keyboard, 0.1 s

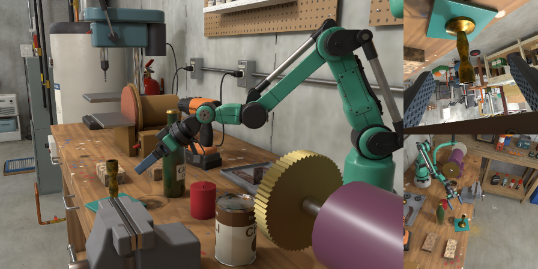R -121 250 782, -73 66 16, -22 0 -98, 76. Camera 376, 0 23 97, 100 0 0

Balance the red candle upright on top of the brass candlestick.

> d12 f1 s1 q4
